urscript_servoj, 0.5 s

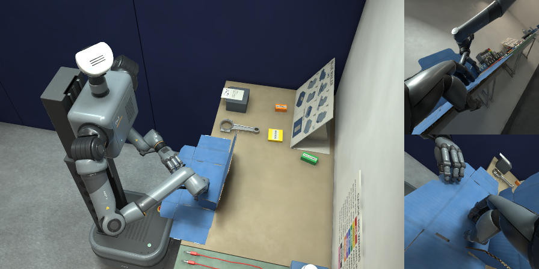R joints 17 37 -40 113 59 -75 -39, 438 -72 829, -1 -11 -99, 1 99 -11, 31, tips 17 23 123, 26 71 125, 6 71 125, -15 71 121. L joints -47 13 -29 102 -43 35 27, 298 36 800, 58 -48 -66, -50 43 -75, 47, tips 17 -15 124, 26 -78 124, 6 -79 124, -15 -79 121. Torso joints 706. Base. Camera 709 -997 2406, -16 62 -77, 97 23 -2
servoj([0.2982, 0.6379, -0.7027, 1.9737, 1.0223, -1.3033, -0.6841]) # right
rq_move(172) # right
set_thumb([0.017, 0.023, 0.123]) # right
set_index([0.026, 0.071, 0.125]) # right
set_middle([0.006, 0.071, 0.125]) # right
set_ring([-0.015, 0.071, 0.121]) # right
servoj([-0.8150, 0.2207, -0.5113, 1.7847, -0.7428, 0.6073, 0.4656]) # left
rq_move(131) # left
set_thumb([0.017, -0.015, 0.124]) # left
set_index([0.026, -0.078, 0.124]) # left
set_middle([0.006, -0.079, 0.124]) # left
set_ring([-0.015, -0.079, 0.121]) # left
set_torso([0.706])
set_base([0.000, 0.000, 0.0000])

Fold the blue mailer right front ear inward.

servoj([0.2901, 0.6272, -0.7200, 1.9302, 1.0115, -1.2678, -0.7156]) # right
rq_move(171) # right
set_thumb([0.016, 0.023, 0.124]) # right
set_middle([0.006, 0.070, 0.125]) # right
servoj([-0.7478, 0.2282, -0.5292, 1.7700, -0.7200, 0.5506, 0.4788]) # left
rq_move(130) # left
set_thumb([0.017, -0.015, 0.123]) # left
set_index([0.026, -0.079, 0.124]) # left
set_ring([-0.016, -0.079, 0.121]) # left
set_base([0.000, 0.000, 0.0002])
